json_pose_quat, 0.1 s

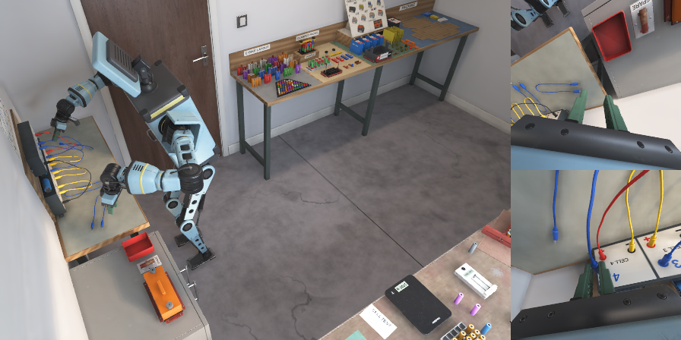R 546 -467 117, 56 -5 -83, 8 100 0, 12. L 416 377 233, 20 -16 -97, 61 79 0, 30. Base. Camera 435 1616 1432, -37 -63 -68, -85 52 -2
{"right": {"position": [0.546, -0.467, 0.117], "rotation": [0.293, 0.039, 0.955, -0.013], "gripper": 0.012}, "left": {"position": [0.416, 0.377, 0.233], "rotation": [0.124, 0.319, 0.939, -0.044], "gripper": 0.030}, "base": [0.000, 0.000, 0.000]}

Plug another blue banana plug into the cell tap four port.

{"right": {"position": [0.572, -0.459, 0.113], "rotation": [0.293, 0.001, 0.956, -0.001], "gripper": 0.000}, "left": {"position": [0.417, 0.377, 0.233]}}
